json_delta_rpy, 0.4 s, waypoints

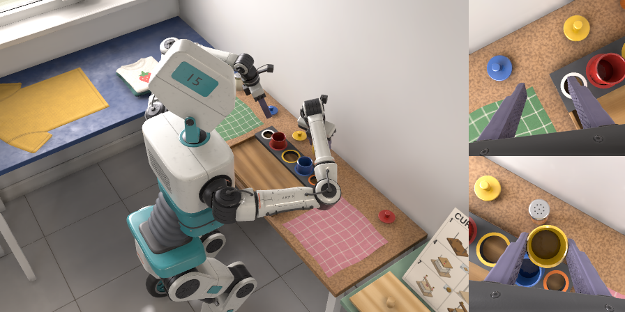R 546 -71 125, 32 14 -94, 40 -92 0, 57. L 491 220 116, 33 -10 -94, -28 -96 1, 64. Base. Camera -419 -1141 1512, 34 61 -71, 86 -51 -3

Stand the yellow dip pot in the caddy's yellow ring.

{"right": {"position": {"x": -63.1, "y": 82.1, "z": -21.6}, "rotation": {"roll": 0.2, "pitch": 0.3, "yaw": 11.5}, "grip": 0.37}, "left": {"position": {"x": 12.4, "y": 124.3, "z": 2.5}, "rotation": {"roll": 0.2, "pitch": 0.0, "yaw": 13.2}}, "base": {"forward": -0.1, "left": 0.0, "turn_left": 0.0}}
